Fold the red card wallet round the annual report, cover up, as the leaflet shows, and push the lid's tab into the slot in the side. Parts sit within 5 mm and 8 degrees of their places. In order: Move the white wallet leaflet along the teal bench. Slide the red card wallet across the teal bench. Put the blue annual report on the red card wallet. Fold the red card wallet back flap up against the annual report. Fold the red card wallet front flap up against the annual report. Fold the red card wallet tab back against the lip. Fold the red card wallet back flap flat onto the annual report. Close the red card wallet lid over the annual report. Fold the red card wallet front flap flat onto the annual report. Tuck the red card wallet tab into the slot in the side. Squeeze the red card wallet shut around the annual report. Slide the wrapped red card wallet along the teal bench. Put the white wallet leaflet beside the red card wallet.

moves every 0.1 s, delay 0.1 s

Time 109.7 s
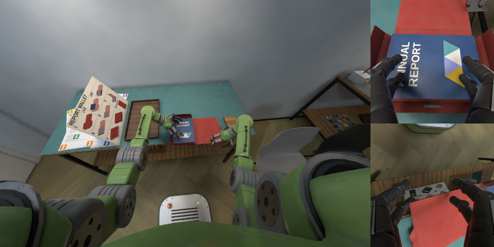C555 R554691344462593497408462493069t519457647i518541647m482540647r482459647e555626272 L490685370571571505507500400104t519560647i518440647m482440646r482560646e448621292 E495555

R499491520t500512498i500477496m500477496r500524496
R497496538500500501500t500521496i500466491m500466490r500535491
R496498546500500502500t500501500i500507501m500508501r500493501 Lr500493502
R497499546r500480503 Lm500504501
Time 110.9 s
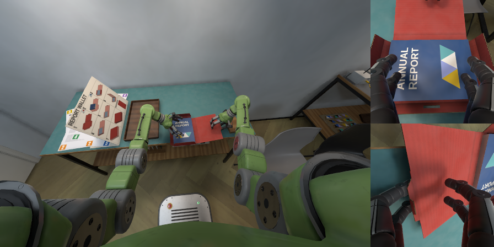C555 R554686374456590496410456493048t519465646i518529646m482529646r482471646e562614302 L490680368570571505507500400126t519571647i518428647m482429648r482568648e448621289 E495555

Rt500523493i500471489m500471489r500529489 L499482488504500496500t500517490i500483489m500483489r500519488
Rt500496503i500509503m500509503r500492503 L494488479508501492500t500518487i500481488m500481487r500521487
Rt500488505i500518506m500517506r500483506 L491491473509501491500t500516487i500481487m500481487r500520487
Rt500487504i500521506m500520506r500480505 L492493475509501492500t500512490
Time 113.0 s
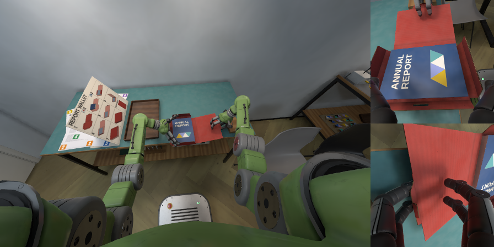C555 R554686374456590497410456493040t519472647i518528647m482528647r482472647e562614302 L488677362579559514507514401126t519601627i518399629m482400630r482601629e446627277 E495555

L498501516r500501499
L498502514
L498504512r500502499
Rt499500499 L498505511
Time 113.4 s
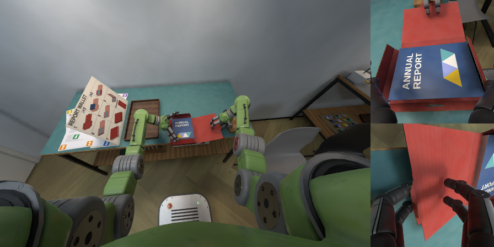C555 R554686373456590497410456493040t519472647i518528647m482528647r482472647e562615302 L488678369579559513507514401126t519601627i518399629m482400630r482601629e445624285 E495555

L498506510
L498507508500499501500
L497506505498497500500r500498502
Rt501500501 L496505501495496500500r500497502
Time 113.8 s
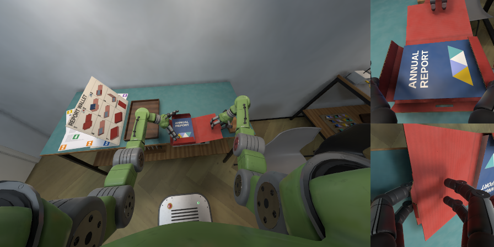C555 R554686373456590497410456493040t518472646i518528647m482528647r482472647e562615302 L487681373579560514507513401126t519601627i518399629m482400630r482605627e444622291 E495555

L497502495494497500500
L499500489494499500500m500498498r500496502
L501499487495500499500r500497502
L500500487495500499500m500497498
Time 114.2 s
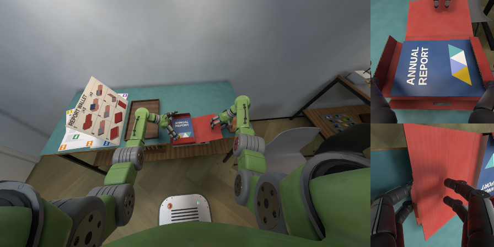C555 R554686374456590497410456493041t519472647i518528647m482528647r482472647e562614302 L486681373579561512511506401126t519601627i518399629m482399630r482602629e444621291 E495555

L498502491496499499500r500501499
L497503495497499499500t500497502i500503502m500499500r500499500
L496504497t500495504i500506503
L495505497t500493506i500509505m500503502r500501500
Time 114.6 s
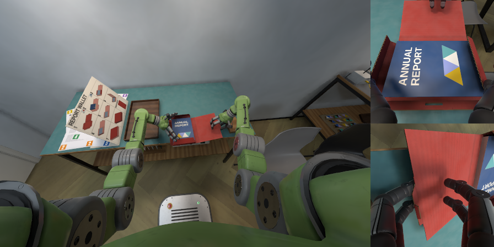C555 R554686374456590497410456493041t519472647i518528647m482528647r482472647e562614302 L486681370579560510511502401126t519601627i518399630m482395627r482599631e444622290 E495555

L494507497t500490509i500506503r500502499
L494508497t500493506i500507505m500502501
L495509497t500491507i500510507r500500499
L497510498i500505504
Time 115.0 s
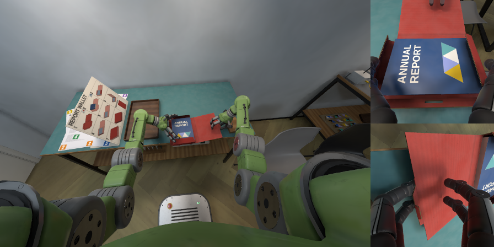C555 R554686374456590497410456493041t519472647i518528647m482528647r482472647e562615302 L484683370579560510511502401126t519590636i518408635m482398629r482601630e443622290 E495555

L499509498t500495504i500505504
R498497499 L501508498t500499500i500502501m500503502r500498502
R496485494500498503500 L503507497t500493503i500513506m500511509r500489508
R494473490500497506500 L503507496t500490504i500518507m500516511r500484510
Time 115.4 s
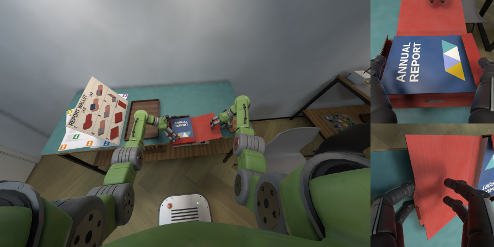C555 R554686374456590497410456493041t519472647i518528647m482528647r482472647e562614302 L484685370579560509511501401126t519584641i518415640m482398629r482598631e443622292 E495555

R491468493499497507500 L504507496t500495501i500509503m500514509r500486508
R489468500499498507500 L505508497t500508495i500491495m500508505r500494504
R487468507499499508500t500500499 L507508498t500519488i500475487m500497497r500502498
R485469509499500508500 L507509498t500509496i500486493m500504502r500493504
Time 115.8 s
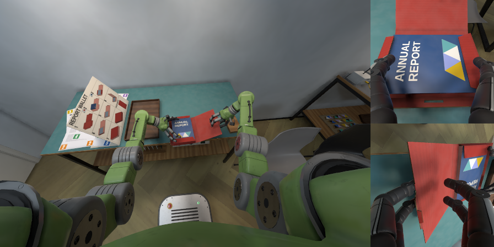C555 R550673372449586495415448490041t519472647i518528647m482528647r482472647e562610301 L485686370579560509511500401126t519579642i518426644m482409636r482594634e444621293 E495555

R482471509498500507500 Lt500507495i500489493m500499498r500496502
R482474508499500506500 Lt500508493i500489493m500493495r500502499
R488483505499500504500t499501500 Lt500510491i500487492m500488492r500506496
Rt499502500 L504507496501500499500m500487491r500506496
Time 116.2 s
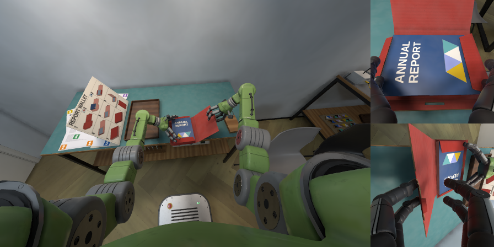C555 R542660376440580494421440491042t519471646i518528647m482528647r482472647e562603305 L486686371579561509511499401126t519593633i518407634m482407634r482597632e444621293 E495555

Lm500487490r500505496
Rt500502500 Lm500488490
Lm500489490
Lm500491491
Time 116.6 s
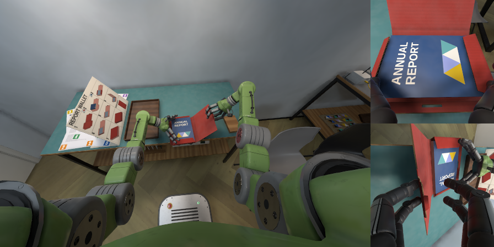C555 R541659376439579493422439492040t518472646i518528647m482528647r482472647e561602306 L486687370579561509512500401126t519600628i518397628m482399630r482603628e444622293 E495555

R499500501 Lr500501499
R499500501
Rt501500500 Lm500494494
R499500500
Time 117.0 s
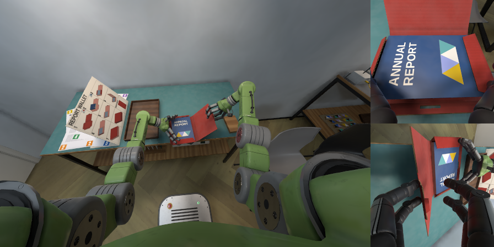C555 R541659376439579493422439492040t518472646i518528647m482528647r482472647e561602306 L486687370579561509512500401126t519600628i518397628m482397628r482603628e444622292 E495555

Lr500500501
hold
Lm500495495
Lr500497502
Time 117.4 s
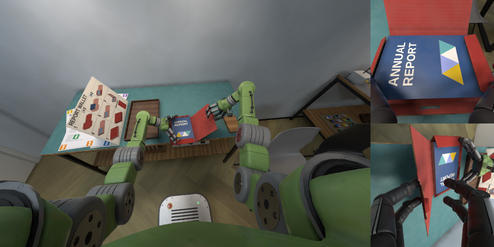C555 R541659377439579493422439492041t519472646i518528647m482528647r482472647e561602306 L486687370579561509512500401126t519600628i518397628m482396627r482605626e444622292 E495555

Lm500496496r500496503
L498498500r500495503
L497491502r500496501
L498483503m500497497r500497500
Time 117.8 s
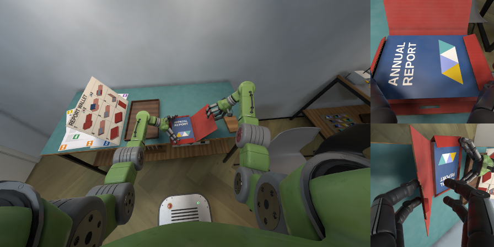C555 R541659377439579493422439492041t519472646i518528647m482528647r482472647e561602306 L486687370579561509511500401126t519600628i518397628m482396627r482603629e444622292 E495555

Rt499501500 L500477502r500498497
L503476500496498499500m500499499r500502493
L506478500491496499500m500501501r500505493
L506486499491497499500m500502501r500505494
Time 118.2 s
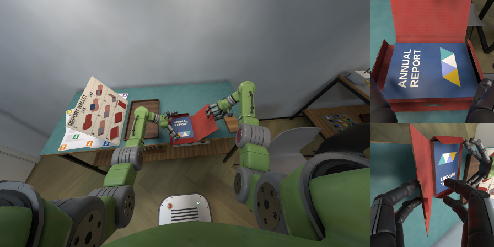C555 R541659376439579493422439492041t518472647i518528647m482528647r482472647e561602305 L486678371579560509513497401126t519600628i518397628m482395627r482598633e444620291 E495555

Lr500504495
Lm500501501r500503496
hold
Rt501500500 L499499499
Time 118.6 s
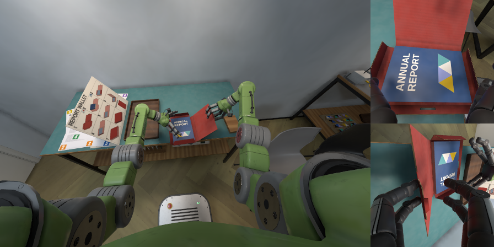C555 R541659376439579493422439492040t518472647i518528647m482528647r482472647e561602305 L488675371580560506515489402126t519600628i518397628m482399629r482599632e445618292 E495555

hold
L500501500500499499500
L502509505498496499500
Rt500501500 L503515509497493499500
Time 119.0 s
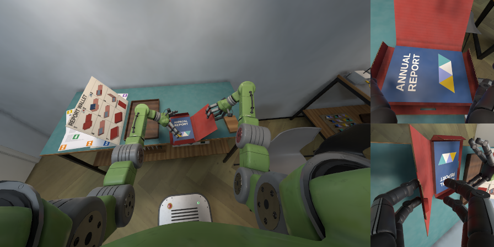C555 R541659376439579493422439492041t519472647i518528647m482528647r482472647e561602305 L488676372580560507517489402126t519600628i518397628m482397628r482599633e445618293 E495555

L504515511497492500500
L504512510498492500500
L503506510499493500500
L503502510500493500500
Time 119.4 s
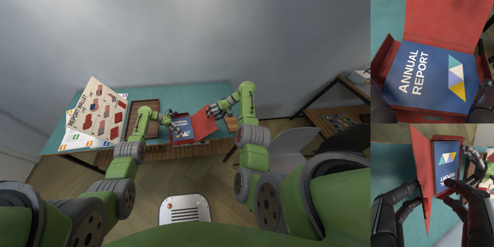C555 R541659376439579493422439492041t519472647i518528647m482528647r482472647e561602305 L490682376579560513527484405126t519600628i518397628m482397629r482598633e445618296 E495555

L503501510500494500500
Rt499501500 L502501509501495500500
L501501508501496500500
L501501507500497500500
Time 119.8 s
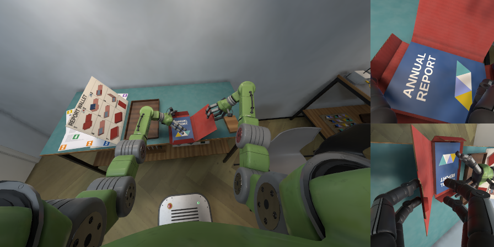C555 R541659376439579493422439492041t518472647i518528647m482528647r482472647e561602305 L491683382578559519535484408126t519600628i518397628m482398629r482598633e446618297 E495555

L501500507500497500500m500499499
L500500506501497500500
hold
Rt501501499 Lm500498498
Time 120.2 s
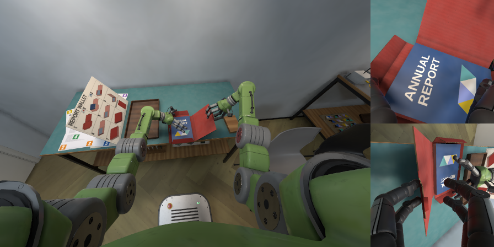C555 R541659376439579493422439492040t518472647i518528647m482528647r482472647e561602305 L492684385577559522538484409126t519600628i518397628m482399630r482598633e446617299 E495555

hold
L500498498m500498498
L500495495
L500491493
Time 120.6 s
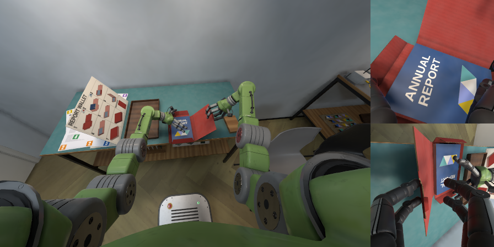C555 R541659376439579493422439492040t519472646i518528647m482528647r482472647e561602305 L492683385577559523539484409126t519600628i518397628m482398629r482598633e447617299 E495555

L500487494
L500486497m500500499
Rt499500500 L499489503m500499500
L498494509m500499499
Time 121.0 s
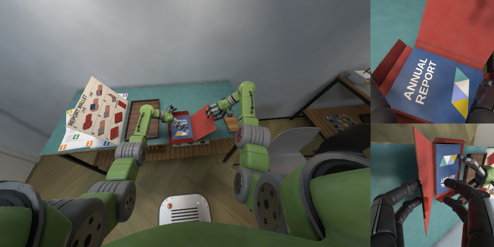C555 R541659376439579493422438492040t519472646i518528647m482528647r482472647e561602305 L492678384577559523539485409126t519600628i518397628m482400630r482598633e447618295 E495555

L498499513
L498505512
L498512508
Rt501500501 L498514504
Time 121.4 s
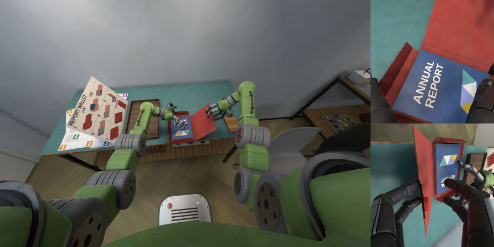C555 R541659376439579493422439492041t518472646i518528647m482528647r482472647e561602305 L491679389578559522538484409126t519600628i518397628m482399629r482598633e446614302 E495555

L498508500
L499503498
hold
Lm500498499
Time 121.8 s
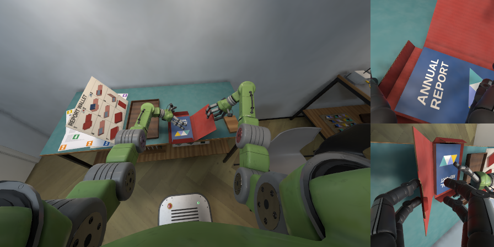C555 R541659376439579493422439492041t519472647i518528647m482528647r482472647e561602305 L491682390577559523538485409126t519600628i518397628m482399629r482598633e446612306 E495555

L500498497
Rt500501499 L500490499
L500485498500500500500t500495505i500505503m500501501r500499499
L498489492504502502500t500494506i500511507r500493503
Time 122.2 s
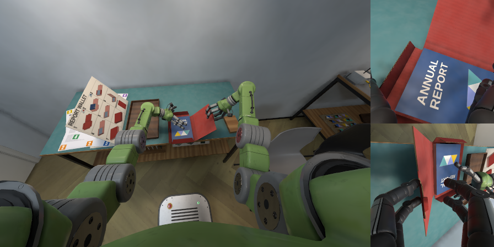C555 R541659376439579493422439492041t519472647i518528647m482528647r482472647e561602305 L491680391577559523539485409126t519600628i518397628m482396628r482598633e446612305 E495555

L495497485508504503500i500512507r500492503
Rt499501500 L494502482510505503500t500494504i500505502m500501500
L494506483510505503500t500495504i500504502r500503496
L496512487506504502500r500500499
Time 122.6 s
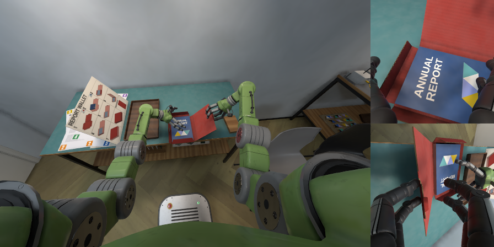C555 R541659376439579493422438492041t518472647i518528647m482528647r482472647e561602305 L489680385575561525534498406126t519592634i518409635m482398629r482589637e446618296 E495555

L498515492503502501500t500497501i500507504m500506504r500492504
L499514495504501501500t500490505i500520509m500517511r500478510
L500512495503500501500t500482508i500532512m500528516r500468512
L500507496501500500500t500484507i500528509m500526515r500469510
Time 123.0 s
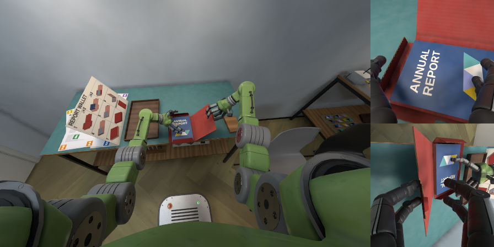C555 R541659376439579493422439492041t518472647i518528647m482528647r482472647e561602305 L488685383575560528531506405126t519584639i518421641m482406634r482582640e446622292 E495555

Rt501501500 L501507498t500509496i500484493m500500499r500509496
L501508502m500492495r500513494
L502509504501500500500t500507498i500481494m500496498r500508497
L502509502t500504498i500491496m500495497r500510495
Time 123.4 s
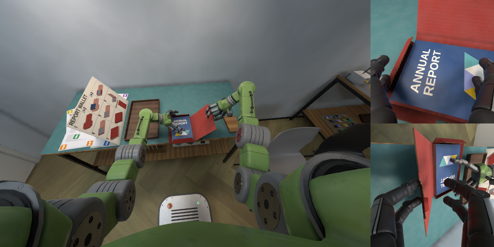C555 R541659377439579493422439492040t519472647i518528647m482528647r482472647e561602306 L488685384575560527531504405126t519587638i518416640m482413638r482586639e446621294 E495555

L501508500501500501500i500496497m500496497r500507495
L501507499501500501500t500509493i500490494m500489492r500511492
L502507499t500499500i500499500m500498499r500501499
Lt500503497i500496497m500495496r500505496
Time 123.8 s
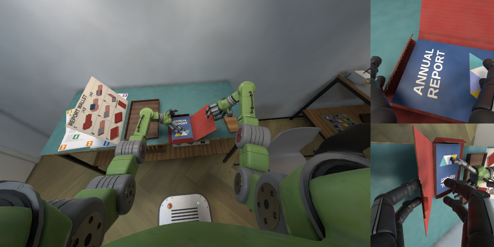C555 R541659376439579493422439492040t519472647i518528647m482528647r482472647e561602305 L488687386575560526531502405126t519592635i518408636m482406634r482596633e445619298 E495555

Rt500500499 Lt500507494i500492495m500491494r500507495
L500504497502500500500t500510492i500490493m500489492r500509493
Lr500509493
Rt499500500 Lr500506495
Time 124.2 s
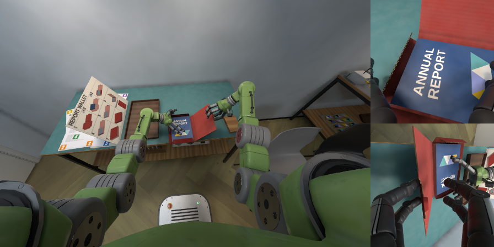C555 R541659376439579493422439492041t519472646i518528647m482528647r482472647e561602305 L488687386575560526531502405126t519598629i518401631m482399629r482602628e446619298 E495555

hold
Rt499501500 Lr500501499
hold
Rt500501500 Lr500498501
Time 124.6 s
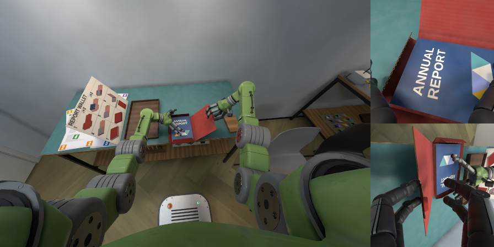C555 R541659376439579493422439492041t518472646i518528647m482528647r482472647e561602305 L488688386575560527531503405126t519600628i518400630m482398629r482606625e446619298 E495555

Lr500497502
Lm500497498r500497502
L501499498m500498498r500497502
L501496497r500497502
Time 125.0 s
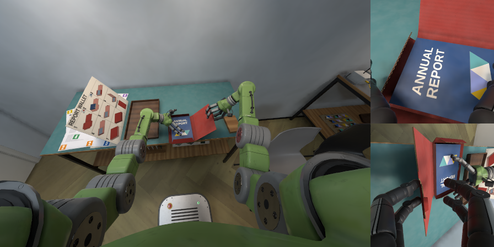C555 R541659376439579493422439492041t518472646i518528647m482528647r482472647e561602306 L488688386575560526531502405126t519600628i518400630m482395627r482604627e446619298 E495555

Rt501501501 L502491495502501500500i500499499m500501501r500498501
L502485496m500501501
L501483497
L500489498m500502501
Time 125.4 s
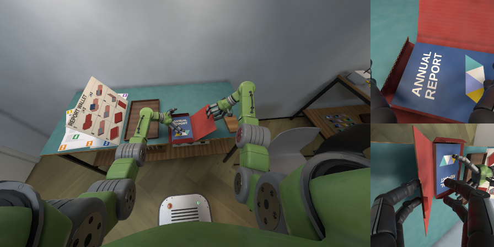C555 R541659376439579493422439492041t519472647i518528647m482528647r482472647e561602305 L489684384575560526530503405126t519600628i518400630m482396628r482599630e446620295 E495555

L499496499
Rt500501499
L499499499
L500496499
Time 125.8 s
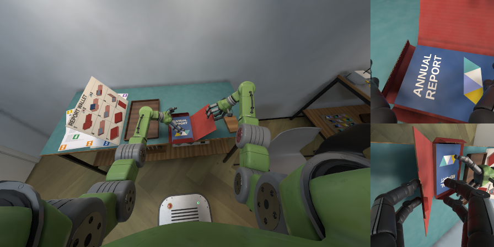C555 R541659376439579493422439492040t519472647i518528647m482528647r482472647e561602305 L489682384576560526530504405126t519600628i518400630m482400630r482599631e446620294 E495555

L501485500
L501479498t500496503i500505503m500505503r500495503
L498486490t500491508i500511507m500511507r500489507
L497500484500500500500t500488509i500513508m500513508r500487508
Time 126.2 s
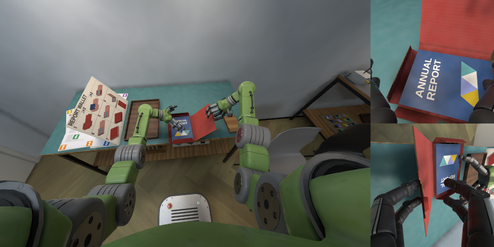C555 R541659376439579493422438492040t519472647i518528647m482528647r482472647e561602305 L489676384575560526530504405126t519598630i518402632m482403632r482597632e446619293 E495555

L497510487500499500500t500487510i500512508m500512508r500488508
L498515494t500488508i500507504m500507504r500494504
L499517497t500492506i500505503m500505503r500495503
L500513499t500497502i500504503m500504503r500495503
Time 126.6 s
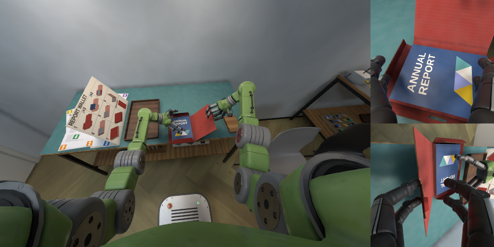C555 R541659376439579493422439492040t519472647i518528647m482528647r482472647e561602305 L488681380575560527531504405126t519582641i518415640m482415640r482584640e446622288 E495555

Rt499500500 L500506499t500498501
Li500503502m500503502
Lt500497501i500505502m500505502r500495502
Lt500502499i500501501m500501501r500501500
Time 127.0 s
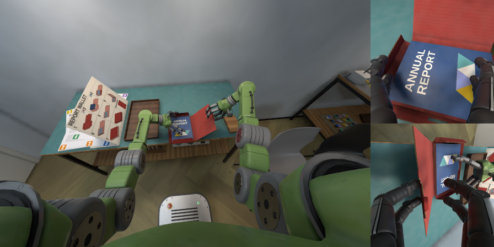C555 R541659376439579493422439492041t518472647i518528647m482528647r482472647e561602305 L488683380575560527531504405126t519579643i518419642m482419642r482580643e446623289 E495555

Lt499500500i500504502m500504502r500497501
Lt500493503i500513505m500513505r500488505
Rt501500500 L500501499501500500500t500500501i500499500m500499500r500501500
L500502499502500500500i500496499m500496499r500504499
